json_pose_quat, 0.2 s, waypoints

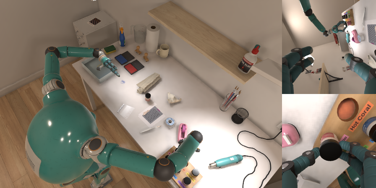R 479 -446 79, -14 16 -98, -86 -51 4, 33, tips 0 -24 144, 12 27 146, -12 26 146. L 466 177 258, 0 -100 0, 34 0 -94, 60, tips 0 39 146, 12 -38 146, -12 -38 147. Base. Camera 7 -601 1305, 38 42 -82, 77 -64 3
{"right": {"position": [0.479, -0.446, 0.079], "rotation": [0.034, -0.863, 0.494, 0.099], "gripper": 0.033, "thumb": [0.000, -0.024, 0.144], "index": [0.012, 0.027, 0.146], "middle": [-0.012, 0.026, 0.146]}, "left": {"position": [0.466, 0.177, 0.258], "rotation": [0.119, 0.121, 0.698, -0.696], "gripper": 0.060, "thumb": [0.000, 0.039, 0.146], "index": [0.012, -0.038, 0.146], "middle": [-0.012, -0.038, 0.147]}, "base": [0.000, 0.000, 0.000]}

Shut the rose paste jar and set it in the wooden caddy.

{"right": {"position": [0.476, -0.442, 0.074], "rotation": [0.013, -0.866, 0.497, 0.061], "gripper": 0.018, "thumb": [0.000, 0.006, 0.131], "index": [0.012, 0.000, 0.137], "middle": [-0.012, 0.000, 0.137]}, "left": {"index": [0.012, -0.039, 0.147]}}
